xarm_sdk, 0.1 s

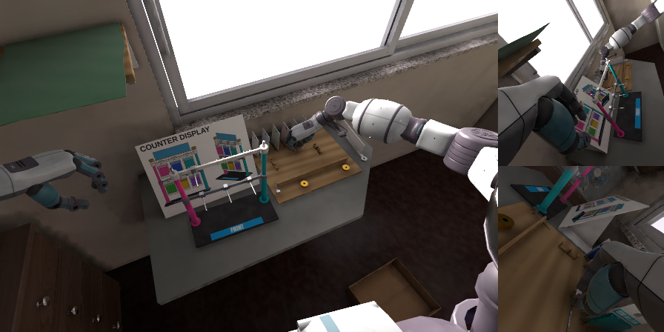R 873 -41 39, 22 21 -95, -8 98 19, 1, tips 22 42 154, 24 72 155, 9 55 93. L 507 584 419, 15 -14 -98, -69 70 -21, 24, tips 21 -35 153, 30 -80 155, 6 -80 155. Base. Camera 132 279 865, 63 -9 -77, -21 -98 -5
right.set_servo_cartesian([873.2, -41.0, 39.1, 168.5, 13.4, -178.3])
right.set_gripper_position(7)
right.move_thumb(21.8, 42.1, 153.6)
right.move_index(24.0, 72.4, 155.5)
right.move_middle(8.8, 54.5, 92.9)
left.set_servo_cartesian([507.3, 583.7, 418.8, -168.1, 0.5, -135.2])
left.set_gripper_position(175)
left.move_thumb(21.5, -35.3, 153.3)
left.move_index(30.0, -80.4, 154.8)
left.move_middle(6.2, -80.0, 154.7)
base.move(0.0, 0.0, 0.0)

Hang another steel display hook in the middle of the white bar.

right.set_servo_cartesian([873.7, -40.7, 36.6, 168.3, 13.4, -178.3])
right.set_gripper_position(1)
right.move_thumb(21.8, 48.0, 151.6)
right.move_index(25.3, 65.0, 152.6)
right.move_middle(8.8, 53.5, 88.9)
left.set_servo_cartesian([508.0, 584.0, 418.6, -168.2, 0.5, -135.2])
left.set_gripper_position(176)
left.move_thumb(21.8, -35.1, 153.0)
left.move_index(30.0, -80.6, 154.8)
left.move_middle(6.3, -79.9, 154.7)
base.move(0.0, -0.1, 0.0)
